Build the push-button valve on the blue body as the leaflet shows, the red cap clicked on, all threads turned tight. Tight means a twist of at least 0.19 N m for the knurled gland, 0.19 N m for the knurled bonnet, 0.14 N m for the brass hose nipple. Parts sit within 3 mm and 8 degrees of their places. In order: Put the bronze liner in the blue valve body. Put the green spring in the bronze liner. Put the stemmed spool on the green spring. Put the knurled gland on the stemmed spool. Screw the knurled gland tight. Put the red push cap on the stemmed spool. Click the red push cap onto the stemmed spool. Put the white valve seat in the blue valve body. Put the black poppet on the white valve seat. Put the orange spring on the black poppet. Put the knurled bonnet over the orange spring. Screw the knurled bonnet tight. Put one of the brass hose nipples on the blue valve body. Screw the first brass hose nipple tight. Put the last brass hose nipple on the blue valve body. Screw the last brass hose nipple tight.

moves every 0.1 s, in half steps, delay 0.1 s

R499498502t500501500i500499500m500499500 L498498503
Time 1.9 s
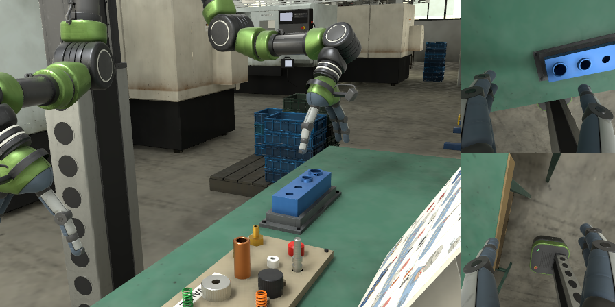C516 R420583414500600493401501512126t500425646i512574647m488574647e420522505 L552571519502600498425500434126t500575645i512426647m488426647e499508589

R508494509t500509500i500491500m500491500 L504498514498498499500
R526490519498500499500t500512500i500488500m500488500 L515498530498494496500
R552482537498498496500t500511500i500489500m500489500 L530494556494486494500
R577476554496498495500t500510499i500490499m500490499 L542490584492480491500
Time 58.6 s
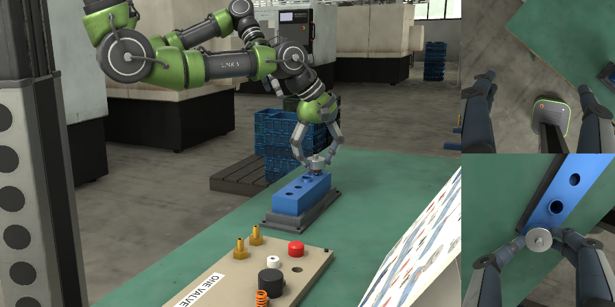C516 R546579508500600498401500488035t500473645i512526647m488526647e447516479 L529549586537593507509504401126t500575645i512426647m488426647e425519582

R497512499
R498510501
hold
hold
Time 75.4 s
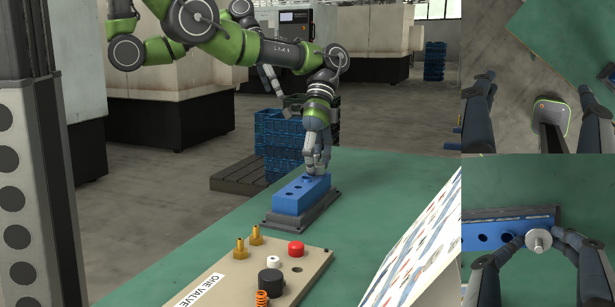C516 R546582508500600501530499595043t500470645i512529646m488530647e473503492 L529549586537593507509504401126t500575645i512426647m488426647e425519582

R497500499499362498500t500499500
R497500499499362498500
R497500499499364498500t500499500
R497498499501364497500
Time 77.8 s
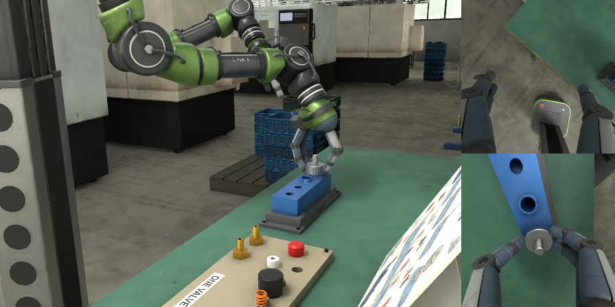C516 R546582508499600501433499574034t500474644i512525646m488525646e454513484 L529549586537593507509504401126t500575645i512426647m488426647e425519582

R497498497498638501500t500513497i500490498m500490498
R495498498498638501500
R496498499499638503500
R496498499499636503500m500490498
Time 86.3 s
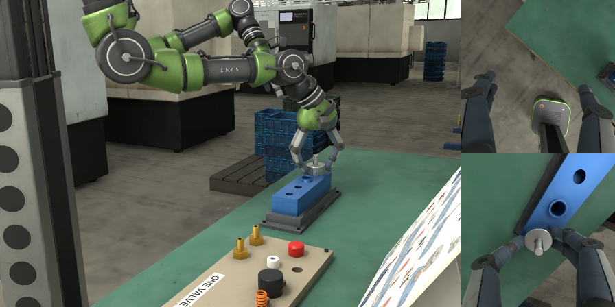C516 R546582508500600501400500494038t500471645i512526647m488527646e447516479 L529549586537593507509504401126t500575645i512426647m488426647e425519582

R497500499498614501500t500524491i500482494m500483494
R497498499498628501500t500522492i500484495m500484495
R497498499498636501500t500519494i500486496m500486496
R497498497500638500500t500517495i500488497m500488497
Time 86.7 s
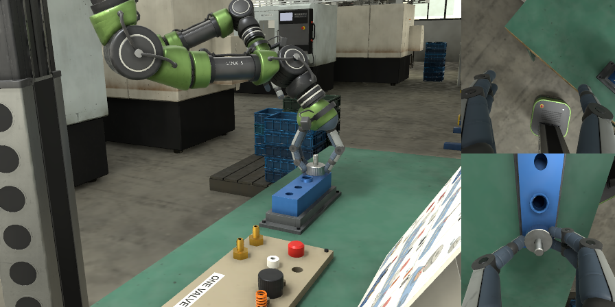C516 R546583508499600501419499558034t500473644i512524646m488525646e454513485 L529549586537593507509504401126t500575645i512426647m488426647e425519582

R495498498498638501500t500516495m500489497
R495498498498638501500t500515496i500489497
R496498499498638501500m500489497
R496498499498638501500t500514496i500490497
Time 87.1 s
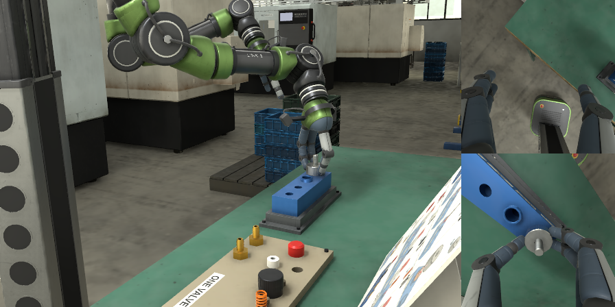C516 R546583508500600501489499599035t500473644i512525646m488525646e468505491 L529549586537593507509504401126t500575645i512426647m488426647e425519582

R496498499499636503500m500490497
R495498498499634503500m500490498
R495496498499604503500
R493496498499560503500
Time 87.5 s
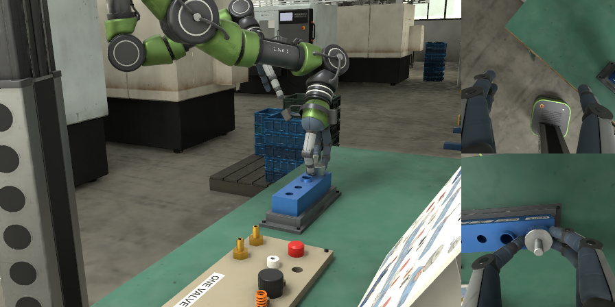C516 R546583508500600500565499576035t500473645i512525646m488525646e481496492 L529549586537593507509504401126t500575645i512426647m488426647e425519582

Ri500489497m500489497
hold
Rt500512497
R496498499500500500500
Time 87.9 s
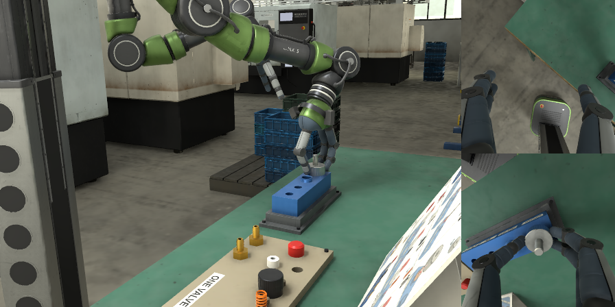C516 R545583508499600500577500563035t500474645i512526646m488526646e483495492 L529549586537593507509504401126t500575645i512426647m488426647e425519582

hold
hold
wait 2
R496498499500494500500t500506499i500495499m500495499
R497498499499484498500t500499500i500499500m500499500
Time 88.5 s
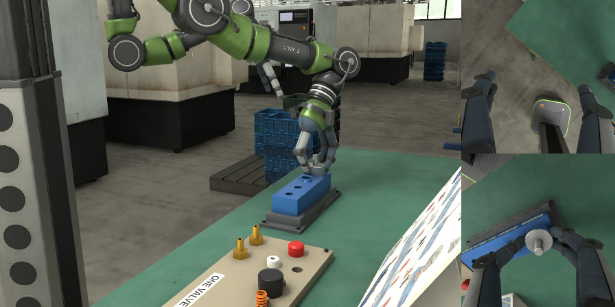C516 R545583508499600500577500563035t500473645i512526646m488526646e483495492 L529549586537593507509504401126t500575645i512426647m488426647e425519582

R497498499501448497500t500499500i500501500m500501500
R497498499501410497500t500497500i500503500m500503500
R497498499502382499500i500503500m500503500
R499498496499374498500t500498500
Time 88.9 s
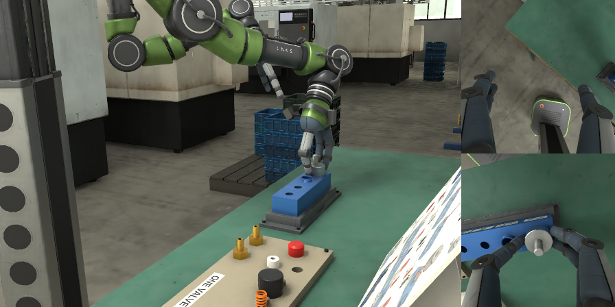C516 R545583508500600501543499590041t500470645i512528647m488529646e476500492 L529549586537593507509504401126t500575645i512426647m488426647e425519582

R501498497499372498500
R501498497499372498500m500501500
R499498498499372498500t500499500i500501500m500501500
R497500499499372498500
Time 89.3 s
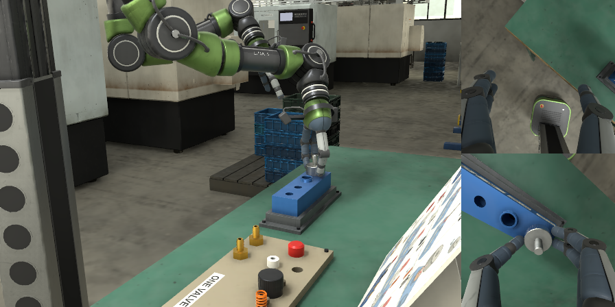C516 R546583508499600501467499595043t500469645i512529647m488530646e463509489 L529549586537593507509504401126t500575645i512426647m488426647e425519582

R497500499499372498500i500501500m500501500
R497498499499378498500t500499500i500501500
R499498498499416496500
R499498498501458497500
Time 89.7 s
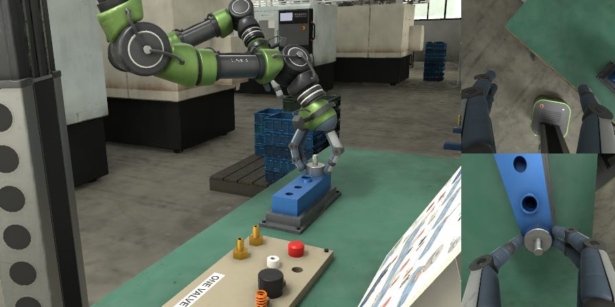C516 R546583508499600500413499550045t500468645i512530647m488531646e452514483 L529549586537593507509504401126t500575645i512426647m488426647e425519582

R499498498501488497500
hold
hold
Rt500503500i500496500m500496500
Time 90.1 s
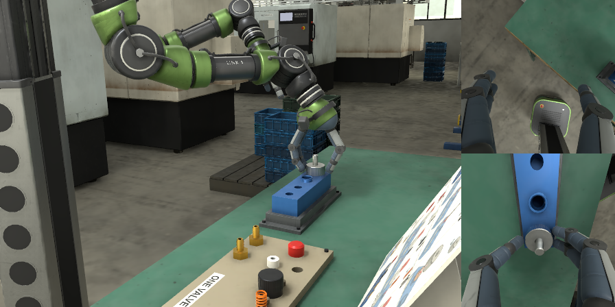C516 R546582508500600500411500545045t500468645i512530647m488531646e451514482 L529549586537593507509504401126t500575645i512426647m488426647e425519582

R497498499500502500500t500504500i500495500m500495500
R497498499500504500500i500495500
R499500498500510500500t500504500i500495500m500495500
R499500498500536500500t500499500i500499500m500499500
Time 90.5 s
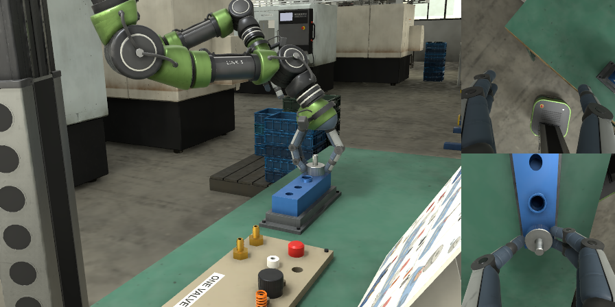C516 R546582508500600500412500547039t500471645i512527647m488527647e451514482 L529549586537593507509504401126t500575645i512426647m488426647e425519582

R499500498500562500500t500510497i500492498m500491498
R500498500500566500500t500521492i500483494m500482494
R500498500500554500500t500530487i500477491m500475491
R500496500500542500500t500528488i500477492
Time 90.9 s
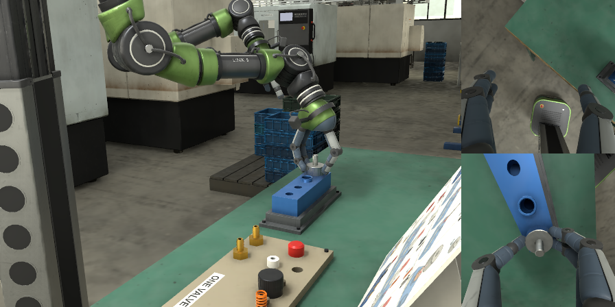C516 R546583508500600501433500574034t500474644i512525646m488526646e456512485 L529549586537593507509504401126t500575645i512426647m488426647e425519582

R500496500500538500500m500475491
R500496500500536500500t500527489i500477492
R500496500500534500500
R500496500500534500500
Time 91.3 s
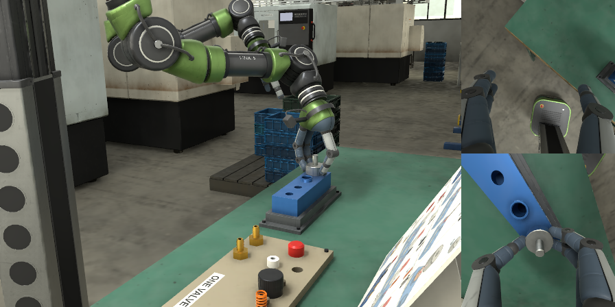C516 R545583508500600501451499587034t500475644i512525646m488526646e459510487 L529549586537593507509504401126t500575645i512426647m488426647e425519582

R500496500500536500500
R500496500500536500500
R500496500500536500500
R500496500500534500500
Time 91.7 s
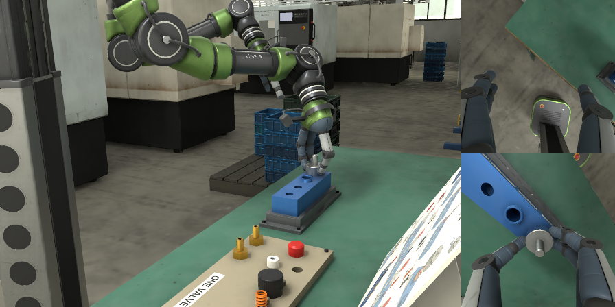C516 R545583508500600501468499595034t500475644i512525646m488526646e462509489 L529549586537593507509504401126t500575645i512426647m488426647e425519582

R500496500498534501500
R500496500498534501500
R500496500499536498500
R499496498499536498500
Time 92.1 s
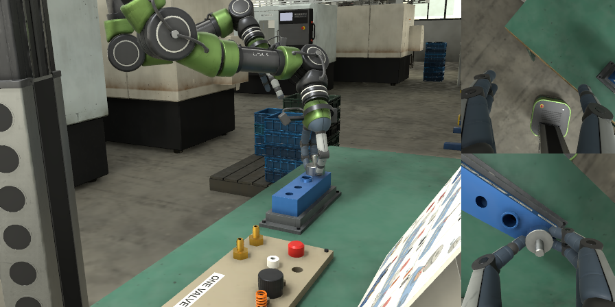C516 R545583508500600500491500600034t500475644i512525646m488526646e467506491 L529549586537593507509504401126t500575645i512426647m488426647e425519582

R499496498500536500500
R499496498500536500500
R499496498500536500500
R499496498500534500500
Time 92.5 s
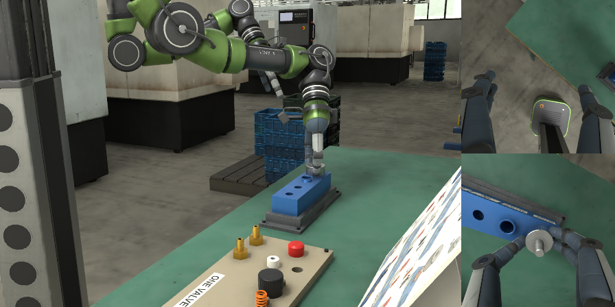C516 R545583508500600501512499599034t500475644i512525646m488526646e471504491 L529549586537593507509504401126t500575645i512426647m488426647e425519582

R499496498500534500500
R499496498500534500500
R499496498500536500500
R499496498500536500500
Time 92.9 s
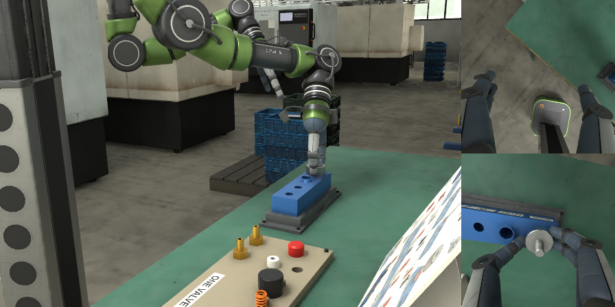C516 R545583508500600501532499595034t500475644i512525646m488526646e474501492 L529549586537593507509504401126t500575645i512426647m488426647e425519582

R499496498500536500500
R497496499500536500500
R497496499500536500500
R497496499500534500500
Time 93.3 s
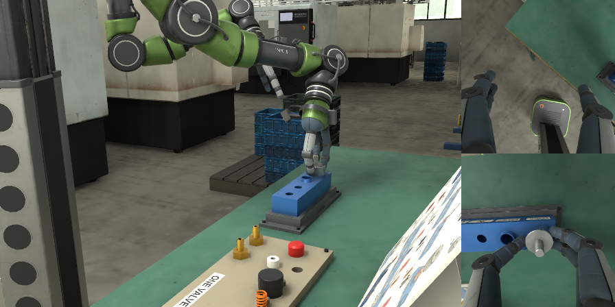C516 R545583508500600501552499585034t500475644i512525646m488526646e478499492 L529549586537593507509504401126t500575645i512426647m488426647e425519582

R497496499500532500500
R497496499501522502500
R497494499501512502500
hold
